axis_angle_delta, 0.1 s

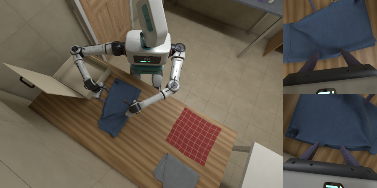R 376 -346 47, 3 20 -98, 99 -17 0, 90. L 483 -139 49, -16 -30 -94, -89 45 0, 91. Base. Camera 714 0 1119, -33 -3 -94, -6 100 -1

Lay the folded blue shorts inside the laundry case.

right position: 0.0 -0.1 -0.8
left position: 0.0 0.0 -0.7; rotation: 0.20 0.03 0.98 0.1
